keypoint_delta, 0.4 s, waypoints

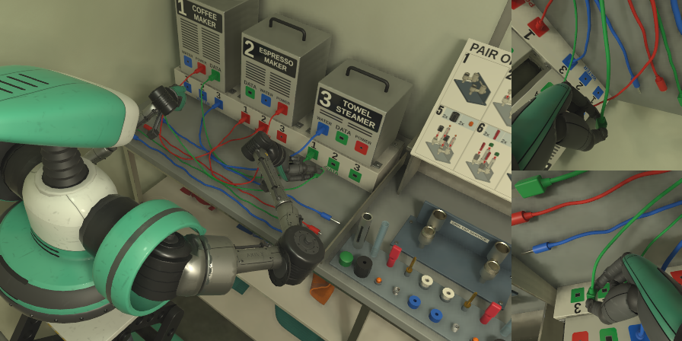R 204 896 890, 98 16 10, -18 92 34, 3, tips 16 34 124, 16 58 125, 6 45 63, -10 43 56, -22 42 51. L -263 838 1154, -60 23 77, -73 -56 -40, 3, tips 15 -35 125, 16 -60 126, 7 -45 63, -10 -43 56, -22 -42 51. Base. Camera 983, 3 71 71, 100 -4 0

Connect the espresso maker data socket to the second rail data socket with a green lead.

R523516512493501542495495530t501517495i503483493m500500500r500500500l501499501 L519498503516485517508483511t501489497i502512496m500500500r500500500l501500500 B500500500
